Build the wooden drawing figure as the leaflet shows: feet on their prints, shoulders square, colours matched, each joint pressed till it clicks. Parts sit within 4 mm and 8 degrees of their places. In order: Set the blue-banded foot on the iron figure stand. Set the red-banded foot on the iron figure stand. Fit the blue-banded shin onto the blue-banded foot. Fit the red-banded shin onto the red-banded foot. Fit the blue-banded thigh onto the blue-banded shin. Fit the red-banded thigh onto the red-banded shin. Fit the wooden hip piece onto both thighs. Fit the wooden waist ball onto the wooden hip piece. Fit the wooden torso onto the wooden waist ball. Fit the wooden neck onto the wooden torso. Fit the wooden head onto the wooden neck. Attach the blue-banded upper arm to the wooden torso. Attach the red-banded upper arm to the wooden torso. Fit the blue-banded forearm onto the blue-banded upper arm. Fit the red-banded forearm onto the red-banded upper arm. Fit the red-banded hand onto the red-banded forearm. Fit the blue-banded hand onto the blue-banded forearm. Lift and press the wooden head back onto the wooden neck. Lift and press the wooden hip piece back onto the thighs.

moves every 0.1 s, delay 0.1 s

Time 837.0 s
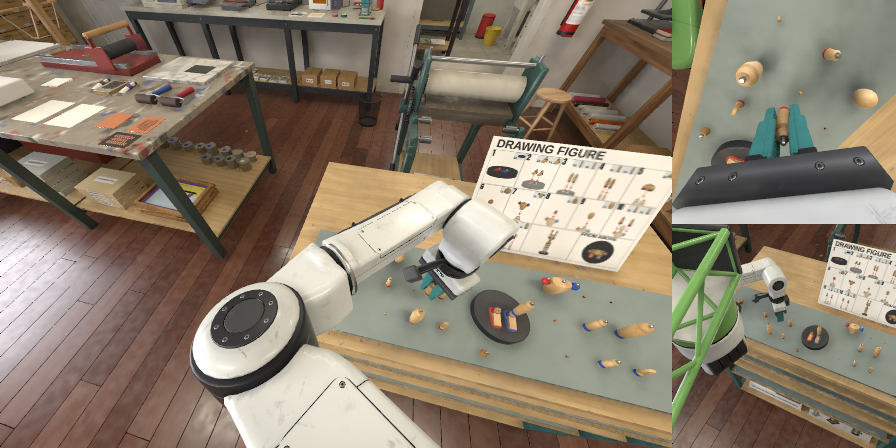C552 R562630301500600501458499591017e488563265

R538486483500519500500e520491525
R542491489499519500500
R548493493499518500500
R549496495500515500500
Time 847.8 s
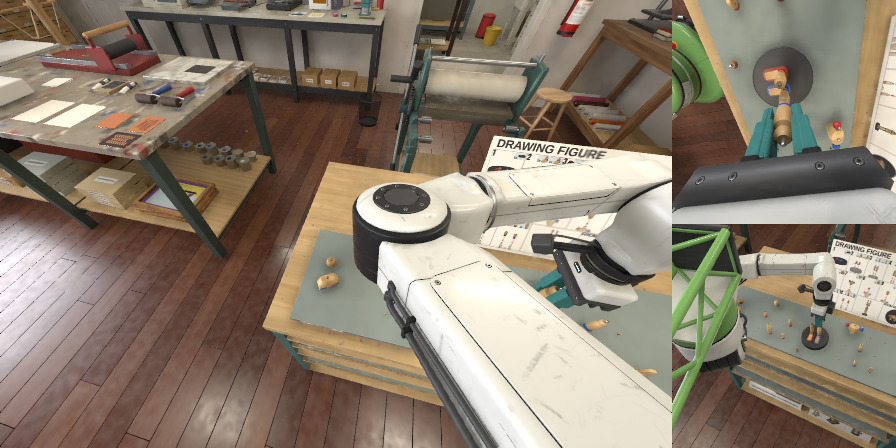C552 R604614293500600499522501598022e521557290

R500505500
R500504500
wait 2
R500501500
R500498500
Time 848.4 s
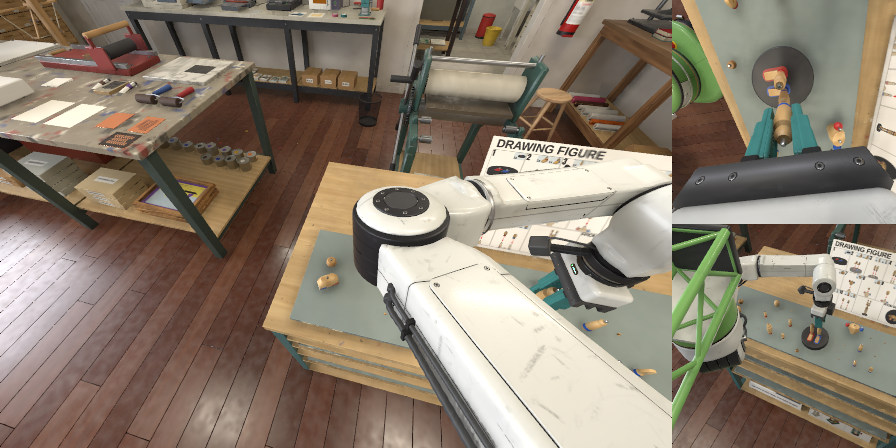C552 R604615293500600499522501598022e521557290

hold
hold
R500498500500500500522
hold
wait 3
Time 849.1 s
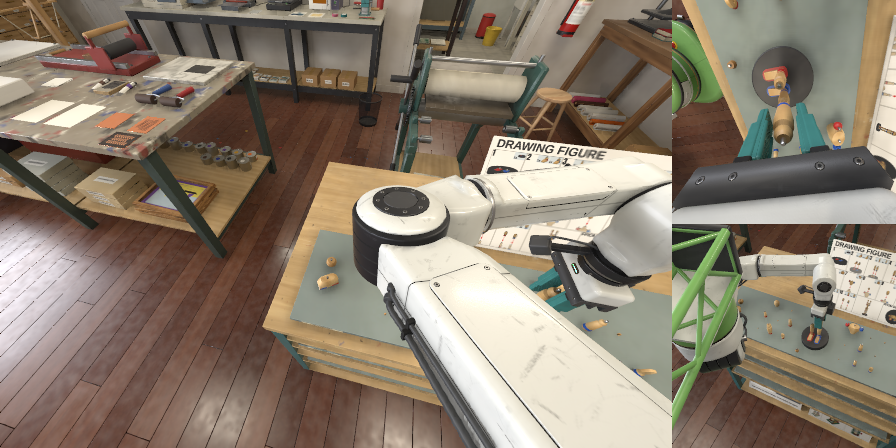C552 R604615293500600499522501598042e521557290

hold
R500496500
R500488500
R500479499e499485504
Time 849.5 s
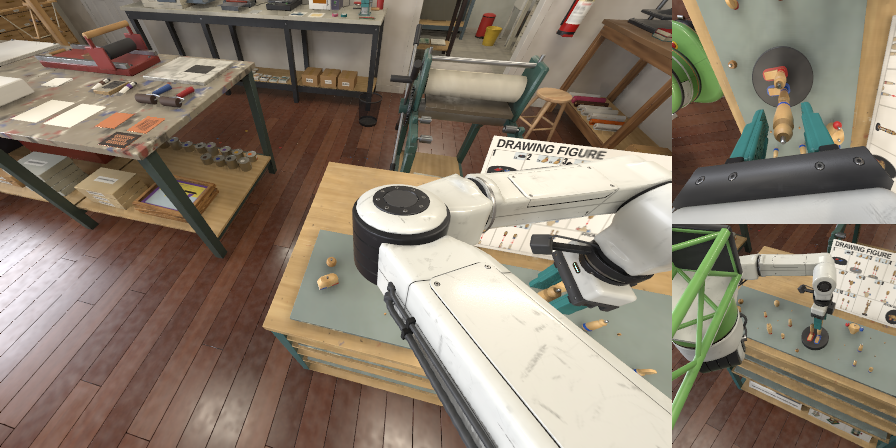C552 R604613293500600499522501598044e521556290

R500471499
R496471500500499500500
R489478502500498500500
R477488503500495500500
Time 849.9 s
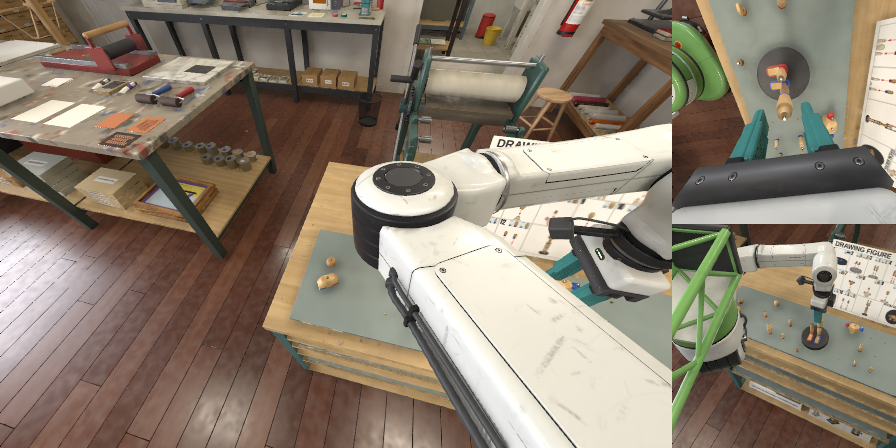C552 R602602293500600500520500598044e519549291

R465499504500492500500
R456508503500489500500
R453516500500486500500e454510471
R452521497500483500500e456510467
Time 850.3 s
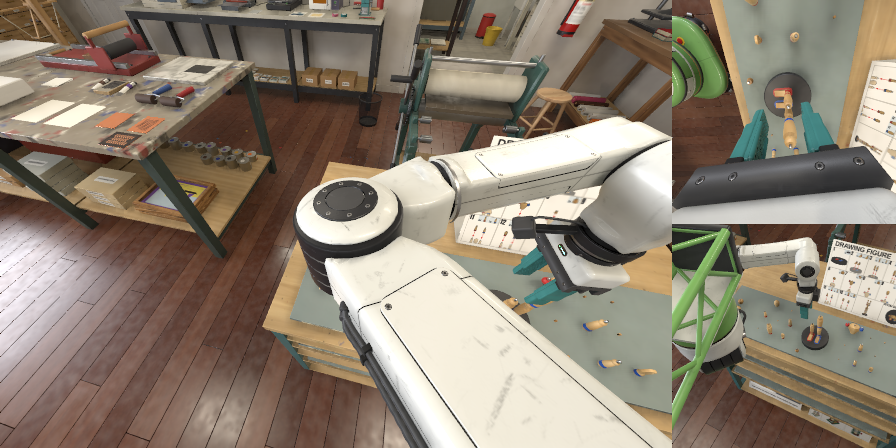C552 R584604294501600500505500600044e503552282

R453524496500482501500e459512465
R453524495500483501500e462513462
R453523496500485500500e463511459
R454522496500487500500
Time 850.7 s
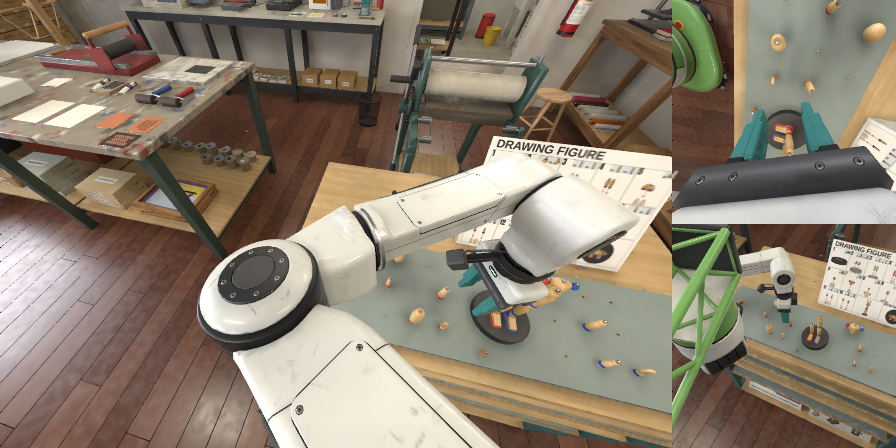C552 R564615292501600500480500598044e486557265

R457522497500491501500
R467520497500495501500
R480518498
R491513499500499500500
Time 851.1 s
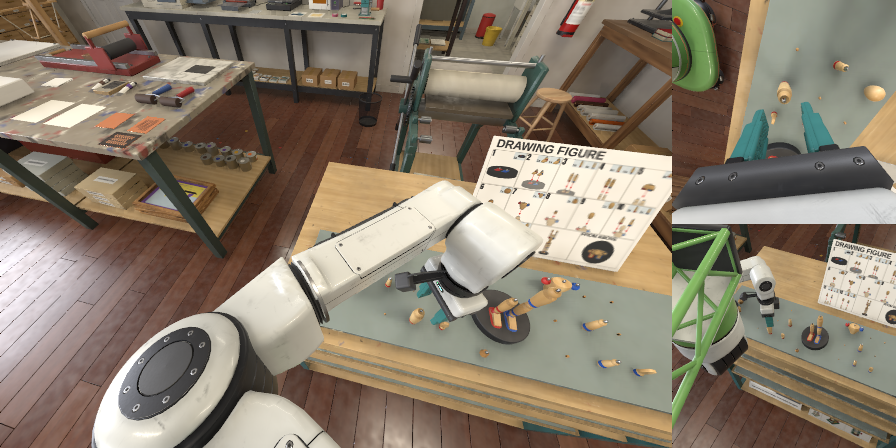C552 R550623291500600500471500596044e477560252

hold
hold
hold
R500507500
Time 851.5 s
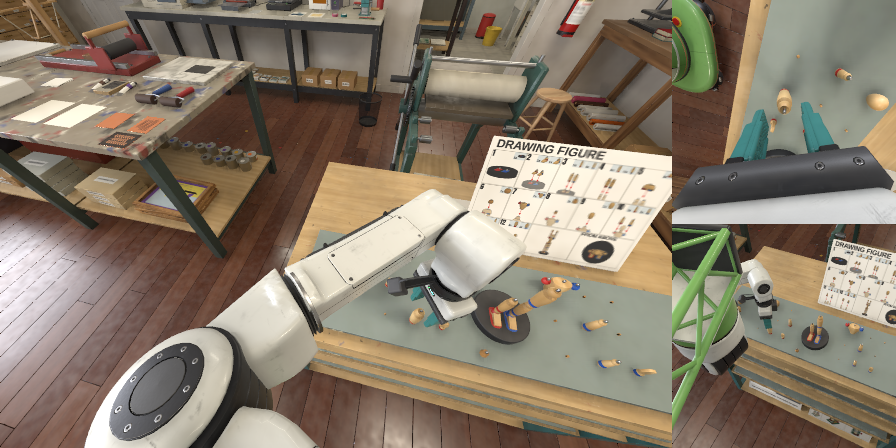C552 R549625291500600500471500596044e477561251

R499516500
R499521500
R499523500
R500521500
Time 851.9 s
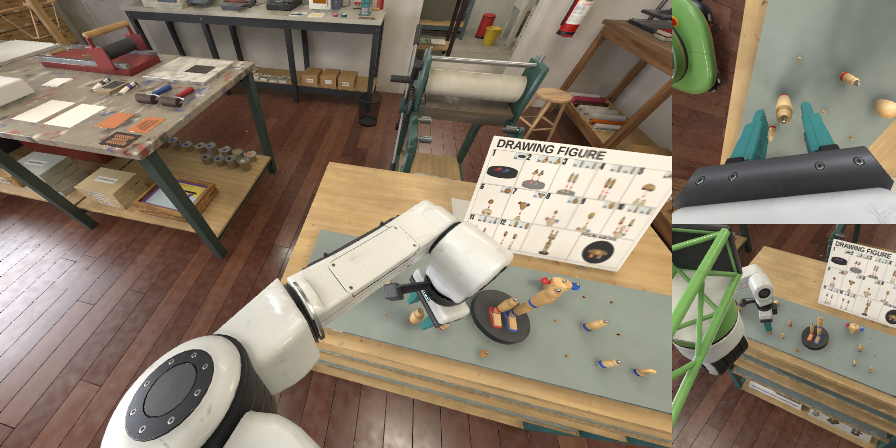C552 R549633291500600500471500596044e478565250

R500518500
R500514500
R500510500
hold
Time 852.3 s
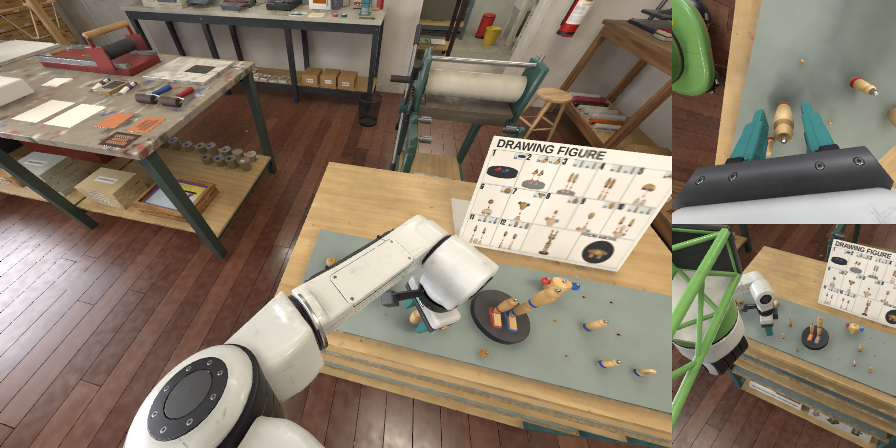C552 R549640291500600500471500596044e479568249

hold
hold
R500500500500500500460
R500500500500500500460
R500500500500500500460
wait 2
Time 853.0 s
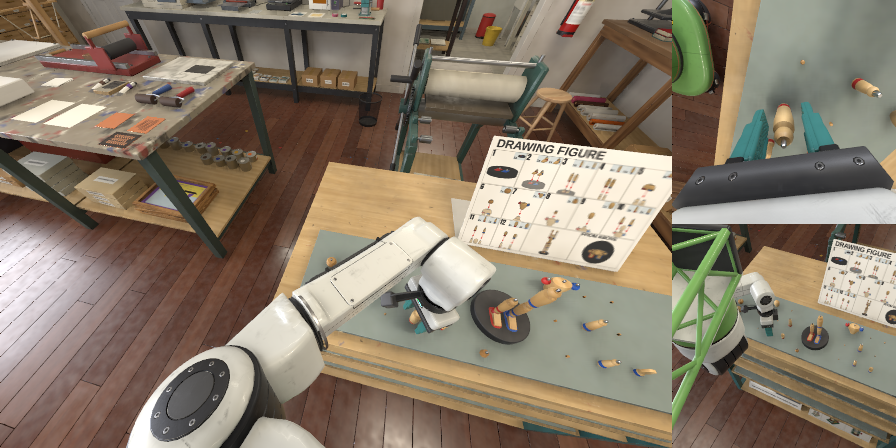C552 R549640291500600500471500596042e479568249

R500499500500500500463
hold
hold
R501496499
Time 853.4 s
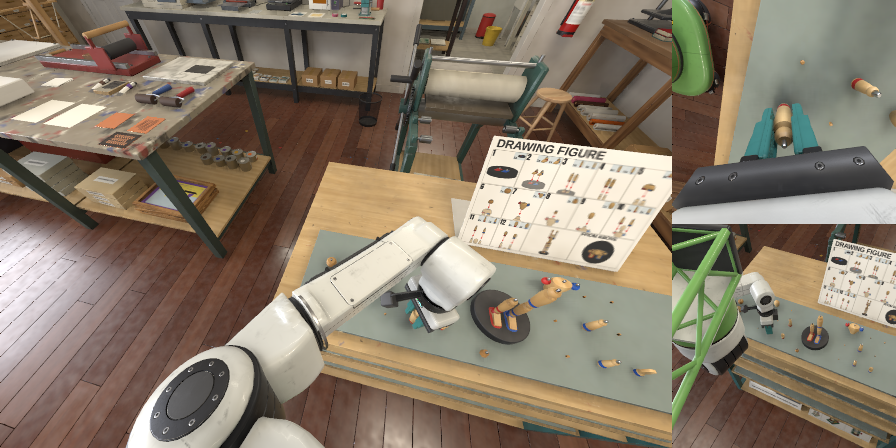C552 R549640291500600500471500596023e479568249

R501488499
R508480500500502500500e502489511
R521476501500505500500e508488522
R533474503500510500500
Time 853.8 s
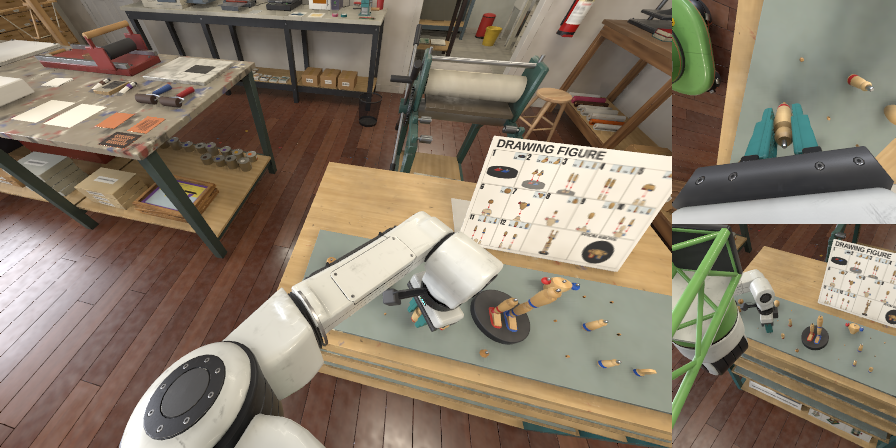C552 R551634291500600500473500596023e480565254

R542472503500514500500
R546472503500517500500
R546473503500519500500
R545473503500519500500
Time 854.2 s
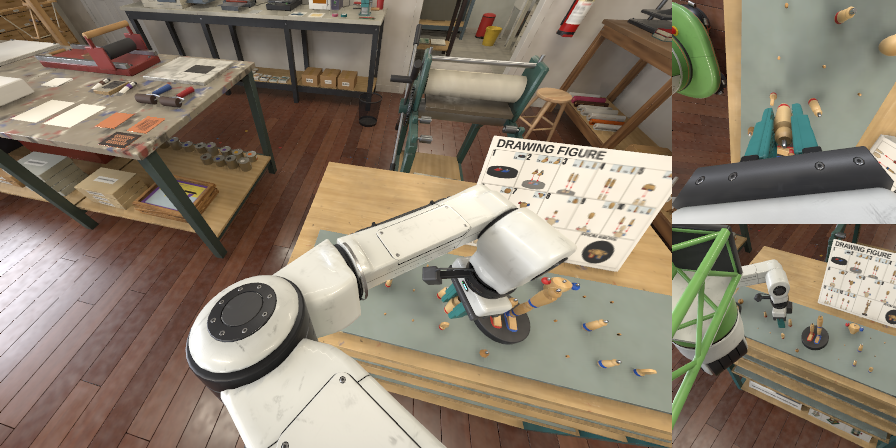C552 R569622293500600500494500600023e492560270

R546472503500518500500
R545474502500515500500e540483534
R541478502500511500500
R531485502500507499500
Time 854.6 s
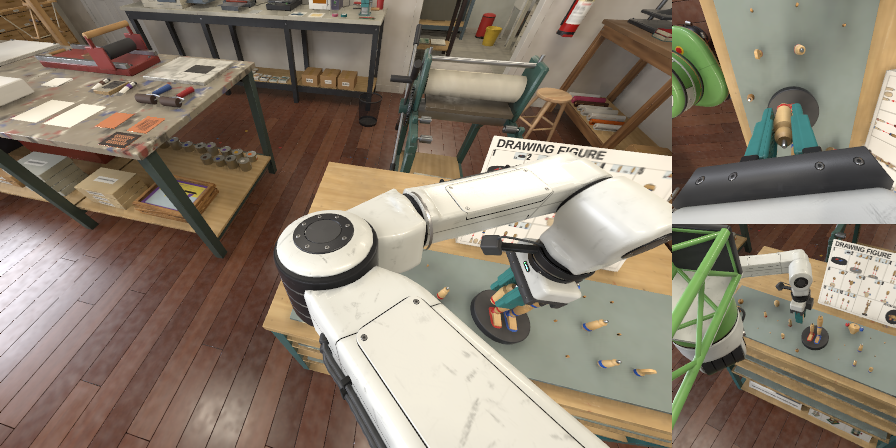C552 R588611294499600500518500598023e509554285

R519495501
R509501501
R504502501
hold
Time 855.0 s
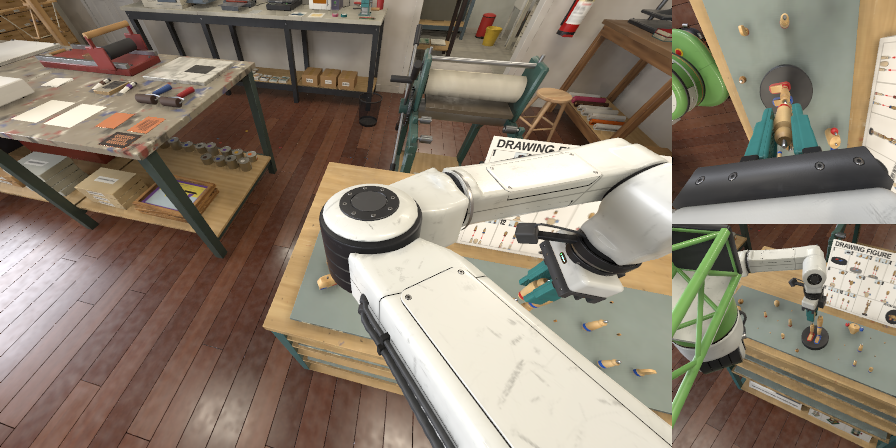C552 R596609294500600500522500597022e513554287

hold
hold
R500505500
R500510500
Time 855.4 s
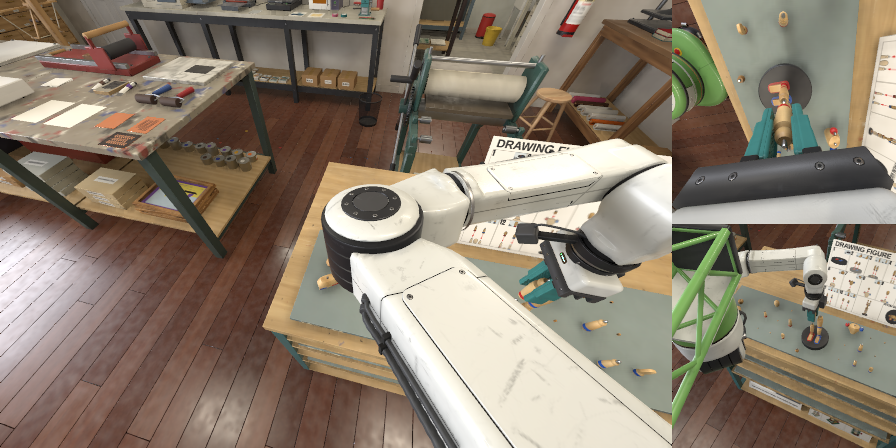C552 R596610294500600500522500597022e513555287

R500511500
R499509500501500500500
R499507500
R500506499
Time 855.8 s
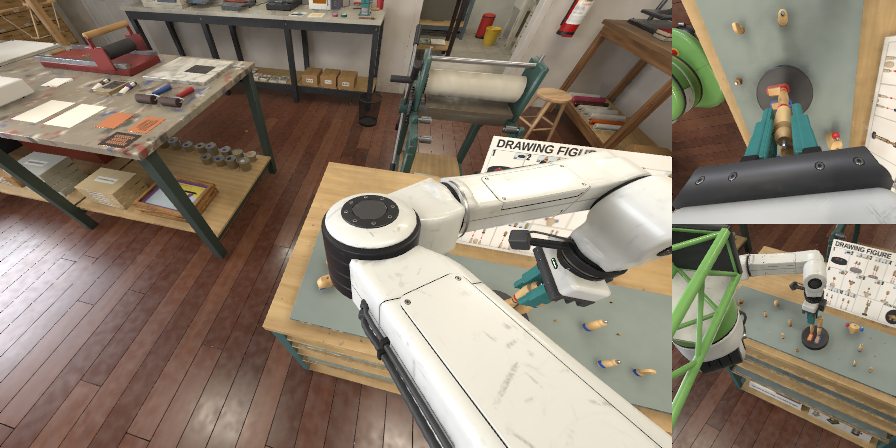C552 R596614295500600501522499597022e513557286

R500506500
R500505500
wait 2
R500501500
R500498500
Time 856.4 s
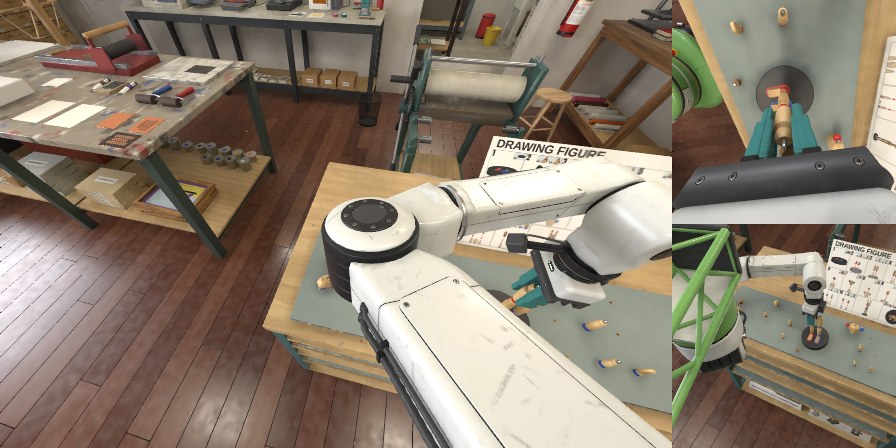C552 R596615294500600501522499597022e513558286

hold
hold
R500498499500500500526
hold
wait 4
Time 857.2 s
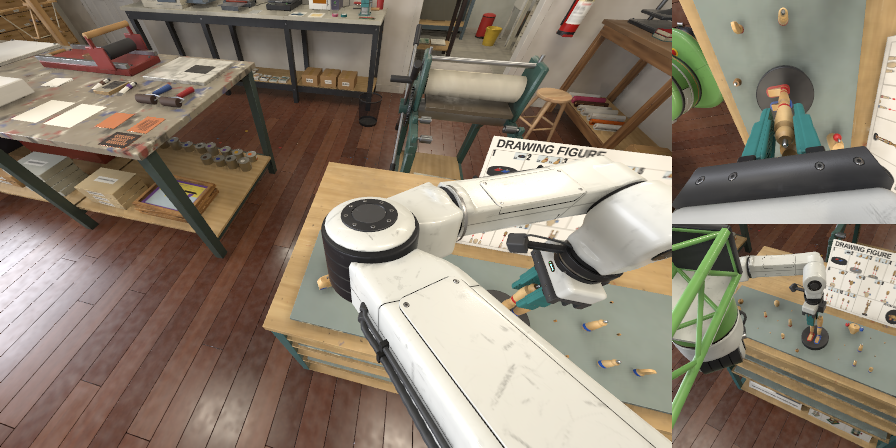C552 R596615294500600501522499597036e513558286

hold
hold
R500495500
R500487500
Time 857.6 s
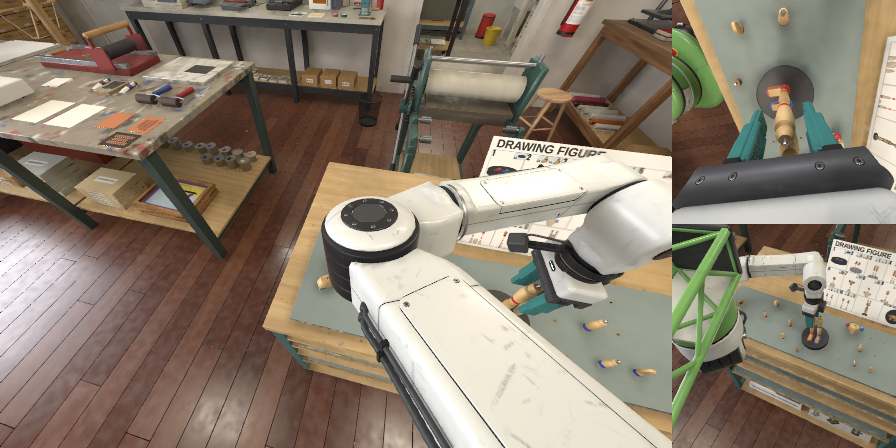C552 R596615294500600501522499597048e513557286

R500478500
R500470500e499482505
R495471501500496500500e494483502
R485481501500490500500e485490495
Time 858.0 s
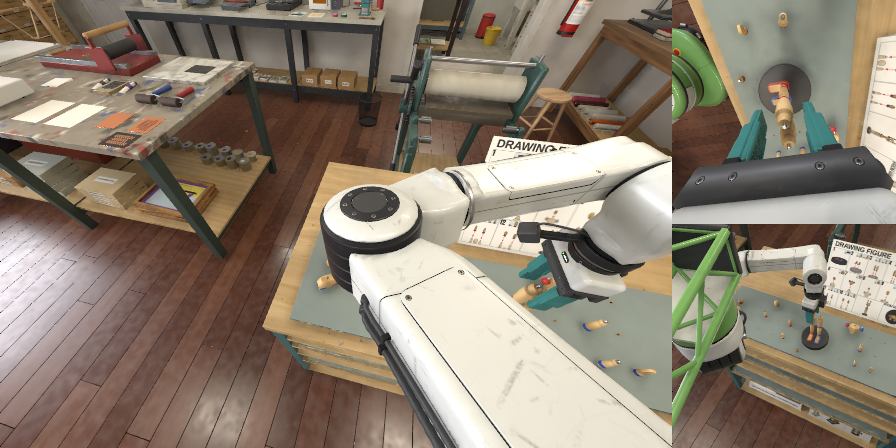C552 R595605295501600501522499598048e513551288

R473492503500481500500e475498487
R462501506500471500500e466504479
R457506506500465500500e464509474
R457509506499463500500e466511472
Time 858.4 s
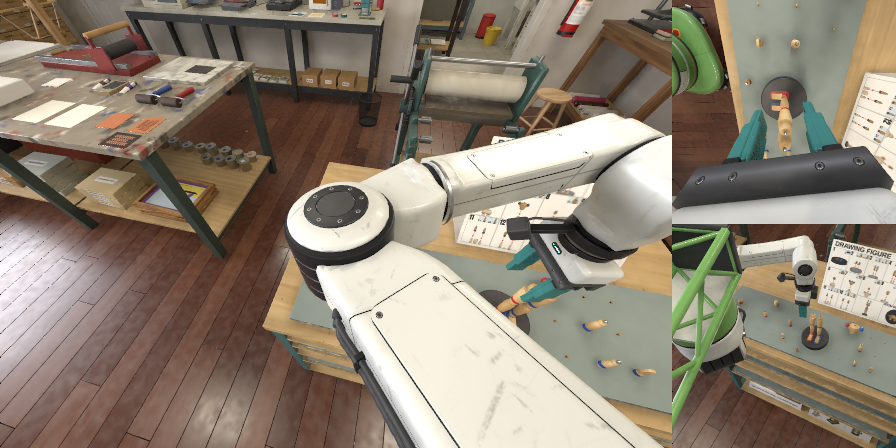C552 R583602296501600501489499599048e500552280

R462510506499462500500e471511473
R466510506500462500500
R469509506500462500500
R472509506500461500500
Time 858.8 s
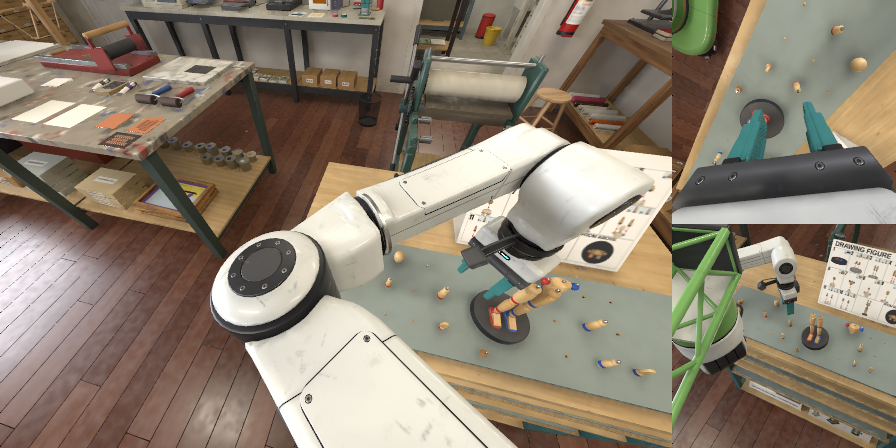C552 R567607299500600501437500578048e489558268

R474509506500461501500
R475509506500462501500e489510483
R476509506500462500500e490510483
R477509506500461500500e490509483
